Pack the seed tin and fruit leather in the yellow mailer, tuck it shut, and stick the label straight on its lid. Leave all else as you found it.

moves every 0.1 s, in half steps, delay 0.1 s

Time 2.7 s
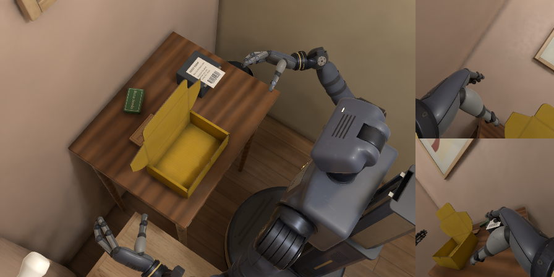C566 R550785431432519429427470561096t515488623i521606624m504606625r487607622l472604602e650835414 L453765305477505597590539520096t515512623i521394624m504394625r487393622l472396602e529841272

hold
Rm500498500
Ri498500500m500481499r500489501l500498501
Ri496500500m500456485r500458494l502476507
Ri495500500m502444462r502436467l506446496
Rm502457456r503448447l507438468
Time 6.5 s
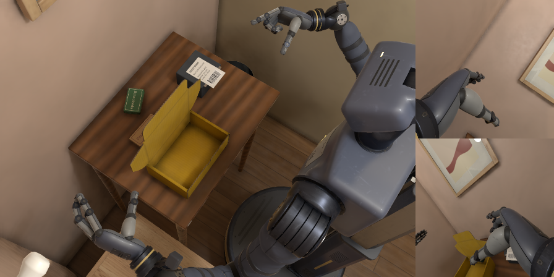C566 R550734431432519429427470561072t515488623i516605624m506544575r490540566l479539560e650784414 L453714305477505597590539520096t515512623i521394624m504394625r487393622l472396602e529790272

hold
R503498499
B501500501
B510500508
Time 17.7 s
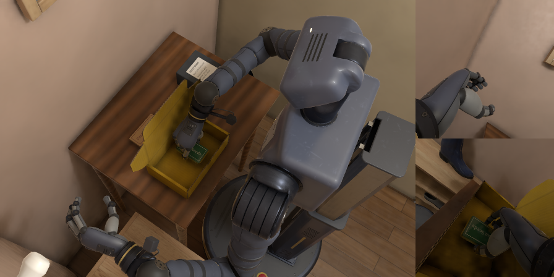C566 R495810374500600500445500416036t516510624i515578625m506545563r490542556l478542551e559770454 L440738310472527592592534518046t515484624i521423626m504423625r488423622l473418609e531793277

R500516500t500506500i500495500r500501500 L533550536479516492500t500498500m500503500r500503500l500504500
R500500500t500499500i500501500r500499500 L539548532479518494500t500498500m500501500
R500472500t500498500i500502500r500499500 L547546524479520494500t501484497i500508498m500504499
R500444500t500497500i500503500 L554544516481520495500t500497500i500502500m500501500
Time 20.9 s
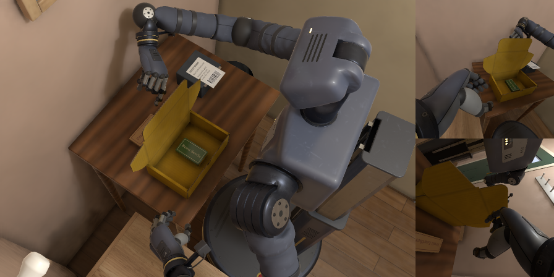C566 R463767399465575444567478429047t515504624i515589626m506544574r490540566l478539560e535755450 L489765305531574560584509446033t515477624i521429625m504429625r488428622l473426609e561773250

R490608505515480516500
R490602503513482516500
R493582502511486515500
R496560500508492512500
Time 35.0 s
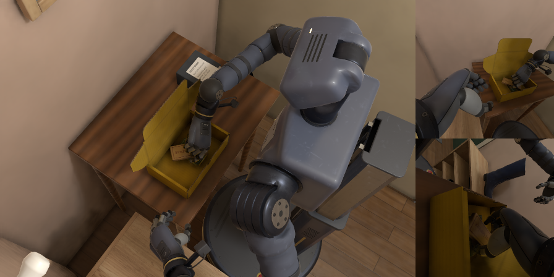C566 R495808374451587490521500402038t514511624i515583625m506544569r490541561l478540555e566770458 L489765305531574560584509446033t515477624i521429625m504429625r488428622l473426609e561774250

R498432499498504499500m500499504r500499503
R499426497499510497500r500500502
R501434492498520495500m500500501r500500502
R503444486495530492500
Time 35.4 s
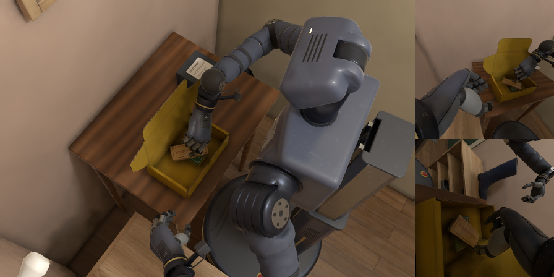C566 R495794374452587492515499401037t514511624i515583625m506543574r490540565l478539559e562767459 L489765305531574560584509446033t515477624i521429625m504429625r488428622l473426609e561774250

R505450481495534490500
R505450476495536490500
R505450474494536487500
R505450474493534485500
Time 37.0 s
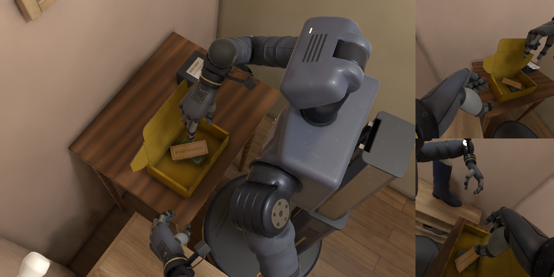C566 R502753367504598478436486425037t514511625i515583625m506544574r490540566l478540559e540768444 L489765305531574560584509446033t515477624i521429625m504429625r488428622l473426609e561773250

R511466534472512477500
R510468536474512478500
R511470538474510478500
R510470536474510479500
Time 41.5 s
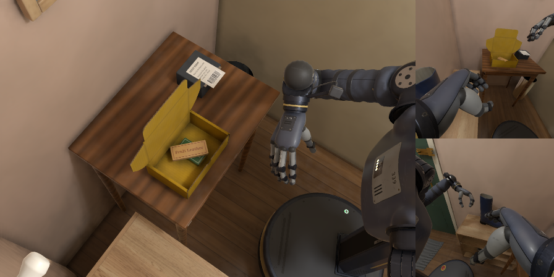C566 R566740336538580453440483422096t515487623i521605624m504606625r487607622l472604602e590771416 L568765260514574566595509470033t515477624i521429625m504429625r488428622l473426609e652773226

hold
hold
hold
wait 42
R497500501500502500500t500502501i500499500m500499500r500499500 L497500503i500501500m500501500r500501500l500501500
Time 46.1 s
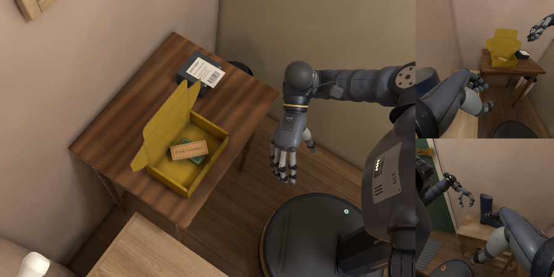C566 R566740336538580453440483422096t515487623i521605624m504606625r487607622l472604602e590771416 L568765260514574566595509470033t515477624i521429625m504429625r488428622l473426609e652773226

R488500508500508504500t500516502i500491501m500490500r500491500l500494504 L479504516501502498500t500497500i500502500r500502500l500502500
R476498519504516508500t500518502i500487501m500488500r500488500l500492505 L456508531501504498500t501489498i500506499m500503499
R463498529506524513500i500486500m500488500r500488500 L434512546500506496500t500496500i500502500m500501500
R455498534507530515500t499510500i500488500m500488500r500488500l500493503 L419514557500506494500t500501500i500499500l500501500
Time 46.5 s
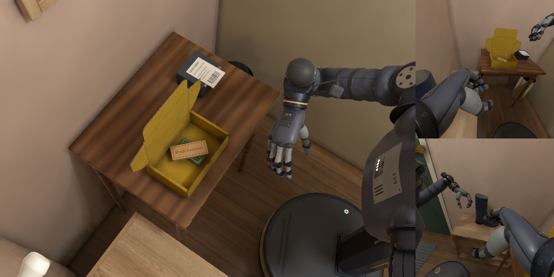C566 R562740339531582451434481427078t516502625i521595625m504596625r487597622l472598606e591771417 L562767264516574566594508468025t516472623i521433625m504431625r488430622l473427609e647774223

R452500536507534515500t499511500i500488500m500488500r500488500l500489503 L415516566498508495500t499505501
R452498537507534515500t500512499i500487500m500488500r500488500l500488502 L419516572498508495500i500499500e383506471
R454498536506532517500t500510500i500488500m500488500r500488500l500489500 L424516578495506496500e382506485
R452500536506534517500t500509500i500493500m500488500r500488500 L429516582493506495500e380506500
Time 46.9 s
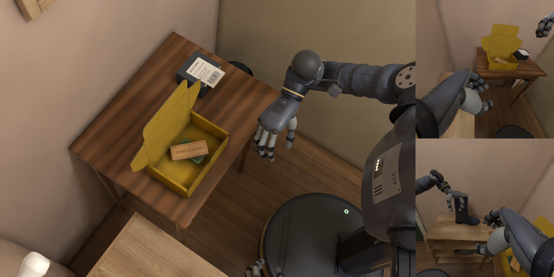C566 R551740347508587451421476444051t515515624i521579625m504582625r487583622l473583611e593769423 L545770279524573563592502462029t515475624i521431625m504431625r488430622l473428609e623776214

R452500536506534517500t500502500i500495500m500495500r500495500l500493499 L432516585493508497500
R452500536507534515500t500502500i500497500m500495500r500495500l500496500 L433516588493508497500
R452500536507534515500i500499500m499500500l500496500 L435518589493508497500
R452500536506534517500t500505499i500498500m500498500r500497500e507506498 L437518589490508498500e396514566
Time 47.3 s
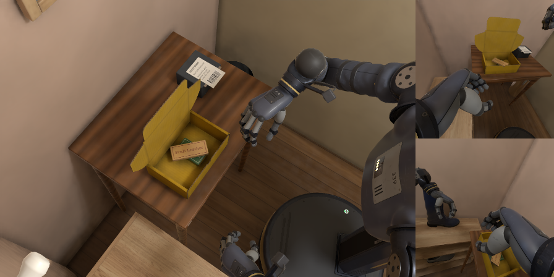C566 R540740354486589456412468464038t515520625i521572625m504573625r487574622l473575609e596768426 L530774297531576557590497456029t515475624i521431625m504431625r488430622l473428609e597777216

R453500534506532517500t500501500i500499500 L438520592490506498500
R451500533506532517500t501506499i500496500m500498500 L440520593490506498500
R451500533506534517500t500499500i499500500m499500500 L442524592488508498500
R451500533507534515500t500499500i500501500m500499500 L441526593488508498500
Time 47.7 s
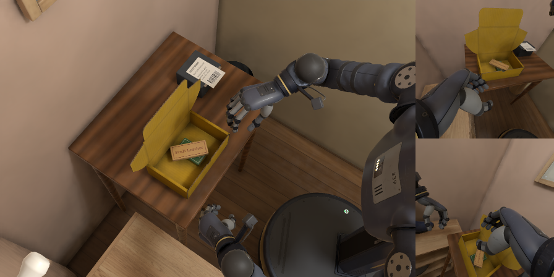C566 R528740363465588467411458484032t515524624i521570625m504572625r487572622l473574609e597769425 L517779316535580549587491451029t515475624i521431625m504431625r488430622l473428609e576778231

R451500533507534515500t500498500 L443528594488508498500
R451500533506534517500 L446528593488508498500
R452502531508534518500 L449532592488506498500
R451500533508534518500 L452534587488506498500
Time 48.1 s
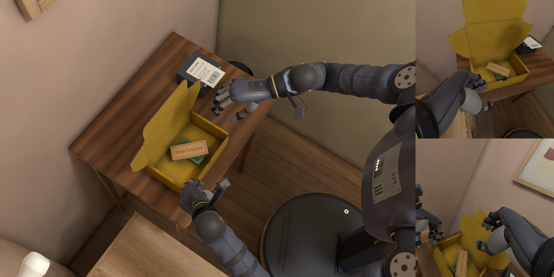C566 R517740370448584482415448504034t515522624i521572625m504571625r487572622l473574609e597771423 L505785335540583539583484447029t515475624i521431625m504431625r488430622l473428609e561775250

R449500532506534517500 L465530570490506498500
R449502532507534515500 L475524550492504499500e474478548
R450500530507534515500 L488514527e485486522
R450498530508534518500 L496504509e496494505
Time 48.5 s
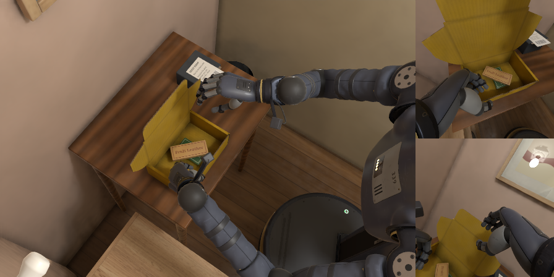C566 R506740378436577501425438522034t515522624i521572625m504571625r487572622l473574609e595773417 L498792348543585531581479445029t515475624i521431625m504431625r488430622l473428609e552770265

R450500530508534518500
R453502529507532515500
R461500524506526513500
R472500517505518510500
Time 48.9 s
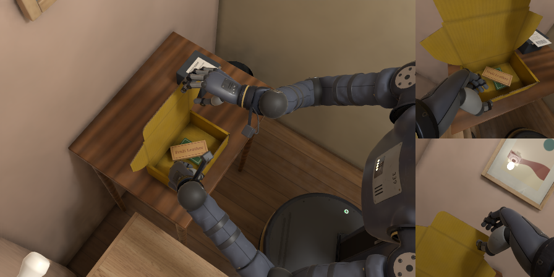C566 R495740385430569521440428535034t515522624i521572625m504571625r487572622l473574609e591775411 L498792349543585531581479446029t515475624i521431625m504431625r488430622l473428609e552769265

R486500510502510505500
hold
R500498500
hold
R499500502 L502502501
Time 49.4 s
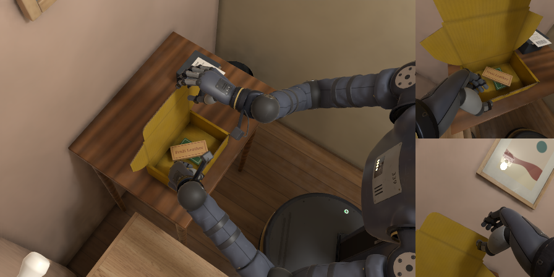C566 R492740387430566527444426537034t515522624i521572625m504571625r487572622l473574609e589775408 L498792349543585531581479446029t515475624i521431625m504431625r488430622l473428609e552769265

R495508507 L511508504
R489516513 L522516510
R482522515 L525526514
R475524514t500503500i500496500m500496500r500496500l500496500 L520534514t500496500i500503500m500504500r500504500l500504500e510512495
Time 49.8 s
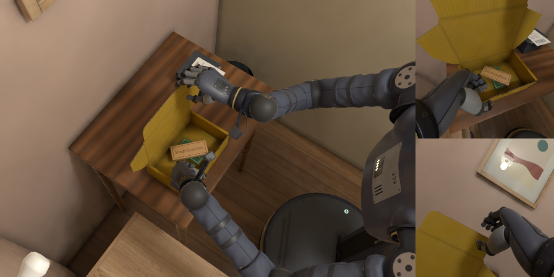C566 R491741389430566526444426537034t515522624i521572625m504571625r487572622l473574609e590775409 L501794350543585531581479445029t515475624i521431625m504431625r488430622l473428609e553771265

R474524512t500504500i500495500m500495500r500495500l500495500e500498506 L517534513i500504500m500505500r500505500l500505500e508510495
R478520509i500495500m500495500r500495500l500495500e500498506 L514530509t500496500i500504500m500505500r500505500l500505500e510510497
R488512504t500503500i500495500m500495500r500495500l500495500e499498502 L511516506t500496500i500504500m500505500r500505500l500505500
Rt500503500i500495500m500495500r500495500l500495500 Lt500496500i500504500m500505500r500505500l500505500
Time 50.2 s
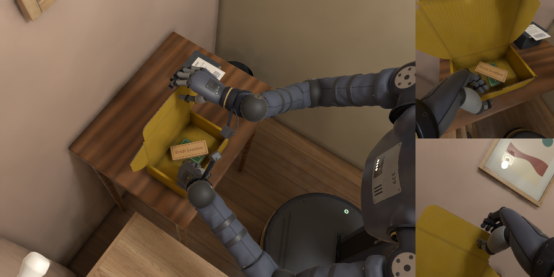C566 R486746391430566526444426537026t515526624i521567625m504567625r487567622l473570609e590775410 L504800353543585531581479446022t515472624i521434625m504435625r488435622l472433609e555773265

R501500498i500495500m500495500r500495500l500495500 Li500504500m500505500r500505500l500505500
Rt500503500i500495500m500495500r500495500l500495500 Lt500496500i500505500m500505500r500505500l500505500
Rt500503500i500495500m500495500r500495500l500495500 Lt500496500i500505500m500505500r500505500l500505500
Rt500503500i500495500m500495500r500495500l500495500 Lt500496500i500505500m500505500r500505500l500505500
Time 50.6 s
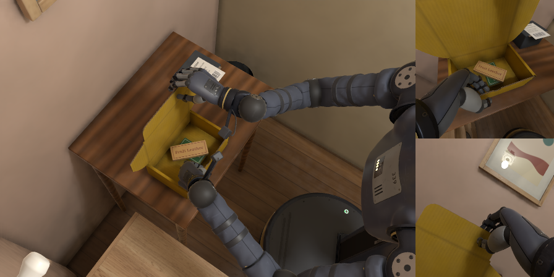C566 R485747391430566526444426537018t515528624i521562625m504561625r487561622l472564609e590775410 L505801353543585531581479446012t515468624i521439625m504441625r488440622l472439609e556773265

Rt500504500i500495500m500495500r500495500l500495500 L500500500t500496500i500505500m500500499r500500499l500505500
R503498499501500503500t499504500i500494500m500495500r500494500l500495500 Lt500496500i500505500r500498500l500505500
R511500493507500511500t499499500i500499500m500495500r500494500l500495500 Lt500496500i500505500m500498500r500498500
R520504486512500519500t500504499i500497498m500500499r500495500l500494500 Lt500496500i500505500
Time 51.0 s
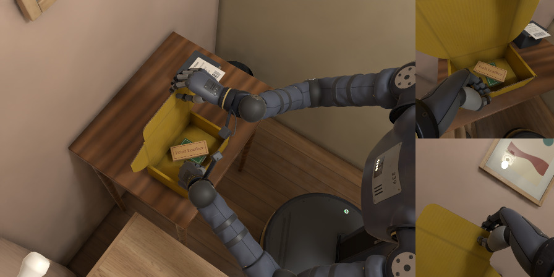C566 R485747391429566527445425537010t515531624i521557626m504555625r487555622l472557609e590775410 L505801353543585531581479446004t515463624i521445626m504443625r488442621l472445609e556773265

R525508484515500523500t501512497i499493497m500499499l501497500 Lt500497499i500502499r500501500
R527510485516500525500t502521494i499489496m500498498 Lt501489496i499506497m500503499r500502499
R526512482517500528500t502522492i499489496m500496498r501496498l502498499 Lt502481492i499510495m500505498r500503499l501502499
R525514484517500528500t502522492i499487495m500495498r501495498e537518505 Lt502479491i499510495
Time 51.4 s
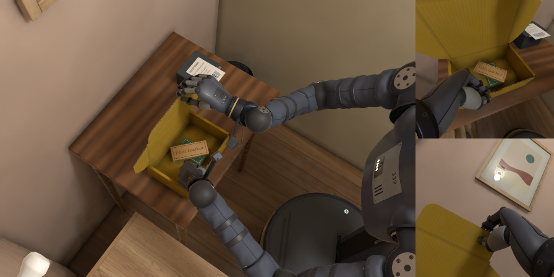C566 R490747388420551533457414528007t516532624i521556625m504553625r487552622l472555610e597780410 L505801353543585532581479445002t515462625i521448626m504442625r487442622l472446609e556773265

R523518485519500529500e531512507 Lt502477491i499511495m500505498
R520520486517500528500t501520493 Li499511495r500501500
R518522487510500519500 Lt503478491i499512495l500501500
R518524487 Lr500501500
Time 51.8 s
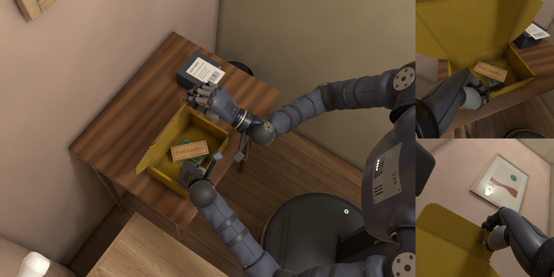C566 R495749385412529538475404516005t516534624i521556625m504552624r487552622l472555610e604783411 L505801353543585532581479446000t515461624i520449626m504446624r487444621l472447609e556773265

R515528489
R512534490i499486495m501494497r501495497l503496499
R510536491
R509536493t501512496i499493498m500496498r501496498l502497499 Lt502483494i500509497m500502499r500501500
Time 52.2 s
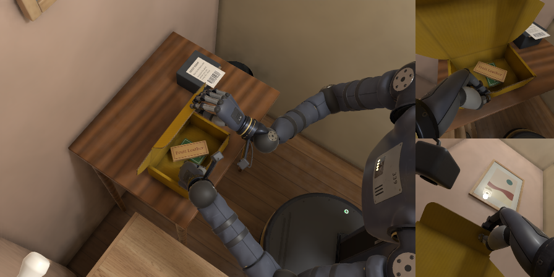C566 R499752382411525539479403514000t516538623i521552624m504552624r487551622l472556610e608785410 L505801353543585532581480446000t515461624i520449626m504446624r487444621l472446609e556773265

R504536495t500504499i500499499m500499500r500499500l499500500 Lt501494498i500503499m500501500
R501538498t500499500i500502500m499501500r500501501l498503500 Lt500501500i500499500m500499500r500499500l500499500
R501538498t500497500i500503500m500503500r500502500l499505501 Lt500502500i499498501m500498500r500497500l500498500
R501538498t500499500i500501500m499500500r500499500l499502500 Lt500503500i499495501m500496500r500496500l500497500
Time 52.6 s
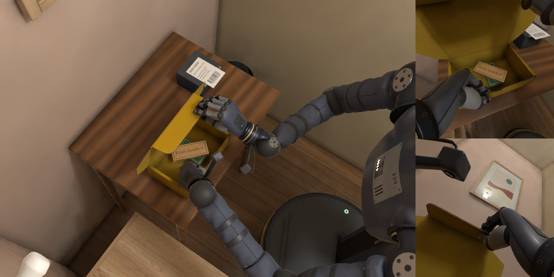C566 R501758381411525539479403514000t515537623i521552624m504552625r487552622l472555609e611786409 L505801353543585532581479446000t515462625i520448626m504445625r487445621l472446609e556773265

R501538498t500498500i500501500m500500499r500500499l500502500 Lt500503500i499492502m500495500r500495500l500495500
R500538500t500495500i500505500m500504500r500504499l500506500 L498498499t500511500i500484499m500488501r500490500l500486500
R497538501t500491500i500511500m500512499r500513499l500510500 L489482494t500511500i501484500m500488501r500489500l500488500
R495538502t500495501i500507501m501509500r500511499l501507500 L480462486i501490498m500492501r500492500
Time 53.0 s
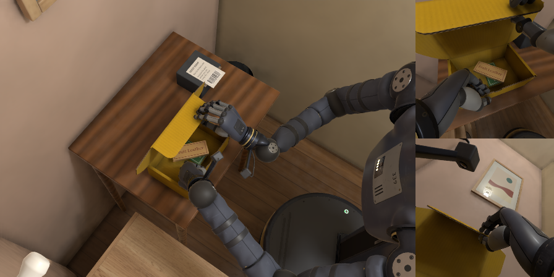C566 R502765380411525539479403514007t515534623i521555625m503557625r487556623l471559610e613787408 L505801353543585531581479446012t514467625i519440628m504439625r487438621l472440609e556773265

R492536504t500492501i500509500m501512499r501510498l501508500 L471450481502498501500i501496499m500497500l500494500
R492536505t500496501i500506500r501509498l501506500e497498503 L466446477506496500500i501501499
R491534507t500494500i500508499m501508499r501510498l501508500 L455440466513490500500
R489528507i500506500 L444436456517486500500
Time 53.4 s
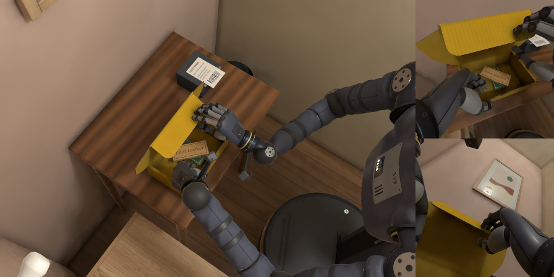C566 R501772381411525539479403515030t515526624i521569625m504573625r488572621l472569610e613787408 L500791349542584534582481446029t515475625i521430626m504431625r487430621l472429609e552770263

R492520505t500497500m501500500r500501500 L434438448520486499500
R495512502m500496500r500496501 L429442445522486500500
R507494494i500498500m500493500r499495502 L423446448523484500500
R521476484i500497500m499491500r499494501 L418452450523484500500
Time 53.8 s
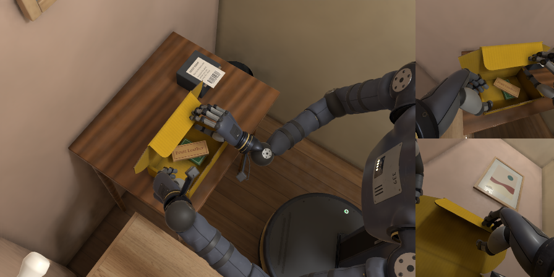C566 R500775382411525539479403514041t515522624i521576626m505581625r488578621l473574610e613787408 L486777339538578550587488453029t514475625i521431626m504431625r487430621l472428609e549766258

R539466476i500497500m500492500r500494500 L414458457523486500500
R552468468m500493499r500495500 L409466470522490500500
R560470460m500495499 L408476500522492500500
R559472462498500499500t500503500i500497500m499499500l500498500 L414486525522494500500
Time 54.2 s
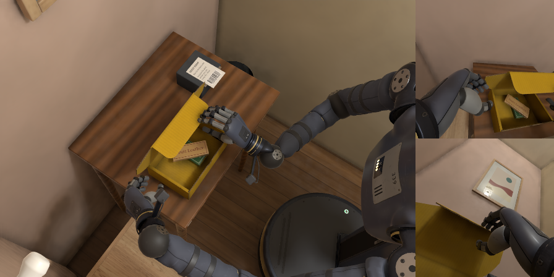C566 R507769377411526538479403515035t515522624i521572625m505572625r487572622l473574610e617788407 L467768330532568566592495460029t514475625i521431626m504431625r487430621l472428609e544759259

R546476481489498496500t500505499m499500500r500498500 L434496539518496498500
R529484502478494492500t501509498i500495499m500499500e521502506 L457500540513496499500
R519488524469492491500t500503499i500498499m500499500r500500499e521496518 L482502525
R516490538466492489500t500508499i500495499m500497500r500501500e524492526 L495502509
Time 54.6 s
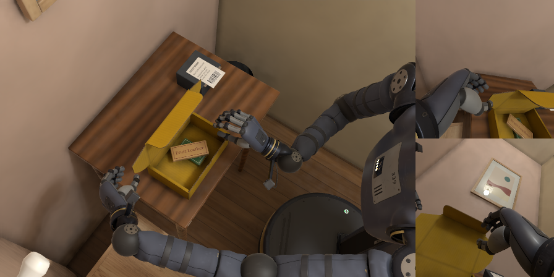C566 R517765372412532534475406522028t515526624i521569625m504570625r487569622l473573610e623790406 L453765337531557576593499462029t514475625i521431626m504431625r487430621l472428609e537746272

R515492546466492487500t499496502i500501501m500500501
R513492552466492487500i500502501 L500500500
R512492558466492487500t500494501
R511494562466492487500
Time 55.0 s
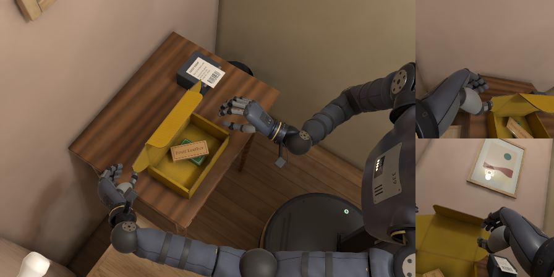C566 R520763381413546519465417543026t515527624i521568625m504569625r487570622l473572610e628788412 L452766338531557576593499463029t514475625i521431626m504431625r487430621l472428609e536744273

R508496563466492487500e522468560
R505496562466492487500
R500496562466492487500
R498500561466490487500
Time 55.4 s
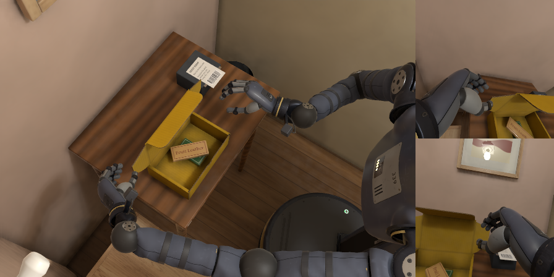C566 R522763394418557500455434560030t515525624i521569626m504569626r487570622l473572610e633782425 L452766338531557576593499463029t514475625i521431626m504431625r487430621l472428609e536745273

R495500560466490487500e521446563
R490502560467492485500e515442561
R485504558467492485500e509442555
R481506557467490485500
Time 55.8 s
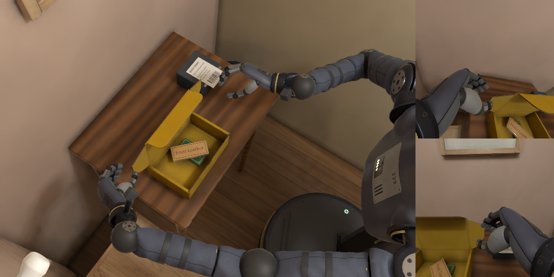C566 R521763406424562479445455570030t515524624i521569626m504569626r487570622l473572610e638770438 L452766338531557576593499463029t514475625i521431626m504431625r487430621l472428609e536745273

R474506552467490485500
R467506549467490485500
R461506541468490484500
R459508529470492484500
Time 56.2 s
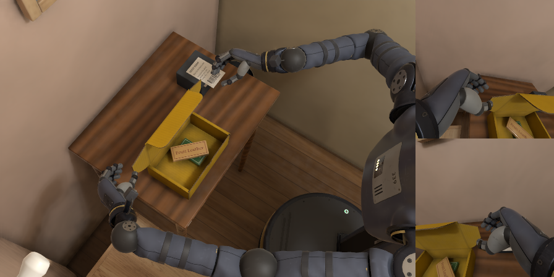C566 R516764417433561458436480574030t515524624i521569626m504569626r487570622l473572610e637759447 L452766338531557576593499463029t514475625i521431626m504431625r487430621l472428609e536745273

R463506518476492489500
R469506508483494494500
R484502503491498496500
hold
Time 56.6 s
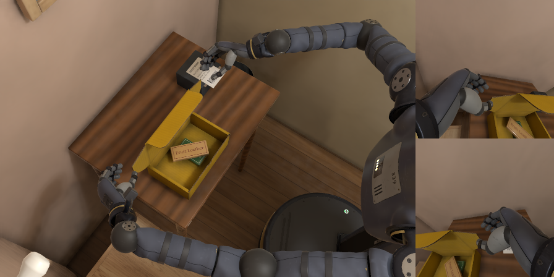C566 R508765421441558444431499572030t515524624i521569626m504569626r487570622l473572610e631754450 L452766338531557576593499463029t514475625i521431626m504431625r487430621l472428609e536745273

hold
R501500498500500500500
hold
R496506494 L505504504
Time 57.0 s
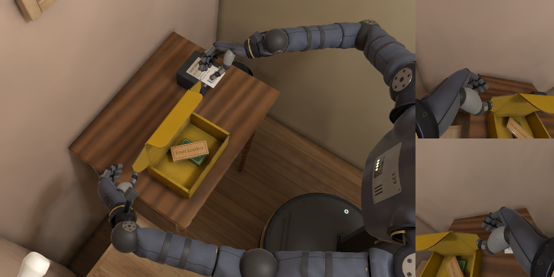C566 R507765421441557443431501572030t515524624i521569626m504569626r487570622l473572610e630754450 L452766338531557576593499463029t514475625i521431626m504431625r487430621l472428609e536745273

R486514486 L514512509501498503500
R481522478 L519520518503496503500
R478526474502500501500 L517526528
R478526474t500505500i500494500m500494500r500494500l500496500 L515524533t501494500i500506500m500505500r500504500l500505500
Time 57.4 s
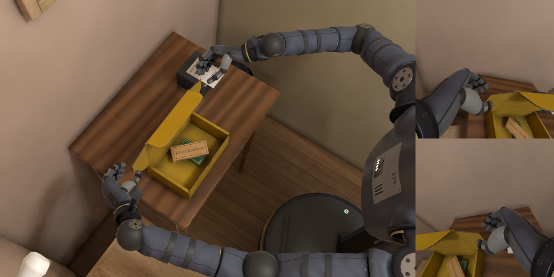C566 R505768418441557443430501572030t515524624i521569626m504569626r487570622l473572610e627757447 L454768340529557577594501465029t514475625i521431626m504431625r487430621l472428609e539750272

R479524477501500503500 L513524533
R485516484t500505500i500494500m500494500r500494500l500496499 L510516525t500494500i500506500m500505500r500504500l500506500
Rt500504500i500494500m500494500r500494500l500495499 L505508510t500495500i500506500m500505500r500504500l500506500
Rt500504500i500494500m500494500r500494500l500495500 Lt500495500i500506500m500505500r500504500l500506500
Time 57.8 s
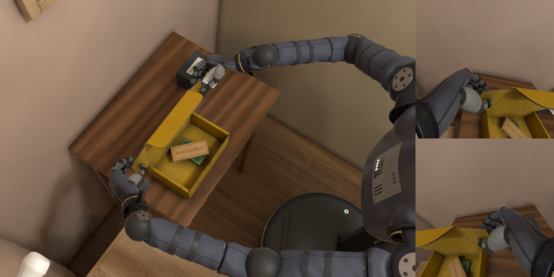C566 R500773414441557443430499572019t515529624i521564626m504563626r487564622l473568609e623763443 L457773347528557577594501465019t515470625i521436626m504436625r487434621l472433609e541754275

Ri500494500m500494500r500494500l500496500 Lt500495500i500506500m500505500r500504500l500506500
Rt500504500i500494499m500494499r500494500l500496500 Lt500495500i500507500m500505500r500504500l501506500
Rt500504500i500494499m500494499r500494500l500495500 Lt500495500i500507500m500505500r500504500l500506500
Rt500504500i500494500m500494500r500494499 Lt500495500i500506499m500505500r500504500l500506500
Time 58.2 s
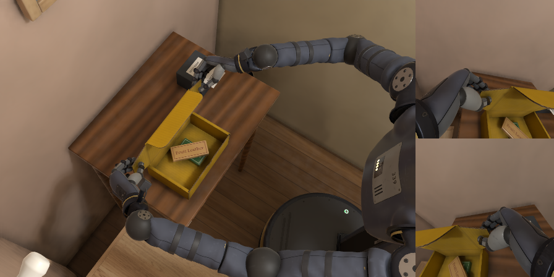C566 R500773413441557443430499572008t515533624i521557626m504556626r487558622l473563609e623763443 L457773347528557577594501465007t515464625i521443626m504442625r487439621l472440609e541754275

Rt500504500m500496500r500500499l500495500 Lt500500499m500505500r500505500l500505500
Rt500502500i500500499m500500499r500498499l500492500 Lt500498499i500503499m500501500r500506500l500505500
Rt500508497i500499498m500500498r501498499l500492500 Lt501492497i499505499m500501499r500510500l500505500
R503502497500504500500t501513495i499497497m500498498r501498499 L503500499500494500500t501485495i499506498r500505500
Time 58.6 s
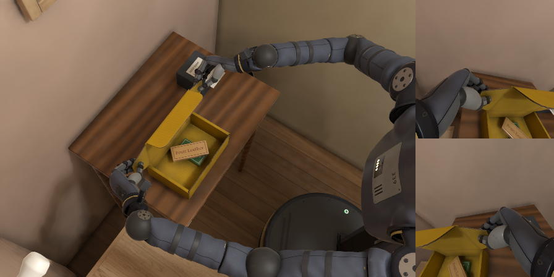C566 R500773413441557443430499572001t515535625i521551625m504552626r487555622l472557609e623763443 L457773347528557577594501465001t515464625i521448625m504446626r487444622l472447610e541754275

R507502492500514500500t501513495i499495498m500496498r501498499 L508500495500484500500t502482494i499508497m501503498r501503499
R513500488500526500500e500536470 L516502491500474500500r501504498
R517500483500532500500i500494498l500499500 L521502491500468500500r501504498e539556459
R516502480498536499500 L524500492500464500500m500502499e535546453
